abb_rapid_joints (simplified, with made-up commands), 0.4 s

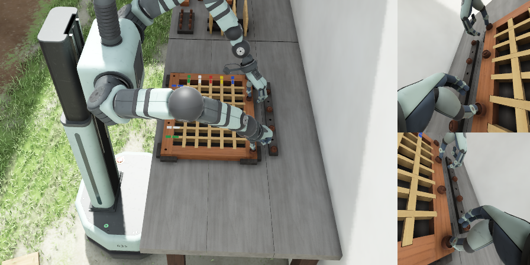R joints 124 26 25 101 6 -3 -56, 551 -139 56, -1 1 -100, 76 65 0, 32, tips 12 17 104, 20 61 105, 5 61 105, -8 34 55. L joints 129 6 10 101 -12 1 -39, 550 99 56, 0 0 -100, -77 64 0, 32, tips 13 -17 104, 20 -62 106, 5 -61 105, -8 -34 55. Torso joints 636. Base. Camera 369 -1045 1160, -2 65 -76, 100 4 1
T_ROB_R: MoveAbsJ [124.3,26.0,25.3,100.7,5.6,-3.4,-55.7], v10, fine, tool0;
T_ROB_R: g_MoveTo 31.9;
T_ROB_R: Set_thumb [12.5,16.9,104.2];
T_ROB_R: Set_index [19.8,61.4,105.4];
T_ROB_R: Set_middle [5.4,61.5,104.7];
T_ROB_R: Set_ring [-8.4,33.7,55.0];
T_ROB_L: MoveAbsJ [128.5,6.2,9.8,101.0,-12.2,0.7,-38.5], v10, fine, tool0;
T_ROB_L: g_MoveTo 32.3;
T_ROB_L: Set_thumb [12.6,-16.7,104.4];
T_ROB_L: Set_index [20.1,-61.6,105.6];
T_ROB_L: Set_middle [5.0,-61.4,105.4];
T_ROB_L: Set_ring [-8.1,-34.1,54.9];
Set_torso [636.5];
Set_base [0.0,0.0,0.0];

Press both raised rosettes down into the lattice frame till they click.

T_ROB_R: MoveAbsJ [121.8,25.5,25.1,99.0,4.4,-3.1,-56.6], v30, fine, tool0;
T_ROB_R: g_MoveTo 31.8;
T_ROB_R: Set_thumb [12.7,16.2,104.2];
T_ROB_R: Set_index [19.9,62.2,104.6];
T_ROB_R: Set_middle [5.5,61.5,104.7];
T_ROB_L: MoveAbsJ [126.1,6.1,9.7,99.5,-12.6,1.4,-38.9], v30, fine, tool0;
T_ROB_L: g_MoveTo 32.1;
T_ROB_L: Set_thumb [12.8,-16.8,104.4];
T_ROB_L: Set_index [20.1,-61.4,105.5];
T_ROB_L: Set_middle [5.0,-61.5,105.5];
T_ROB_L: Set_ring [-8.1,-34.1,55.1];
Set_base [0.2,0.0,0.0];
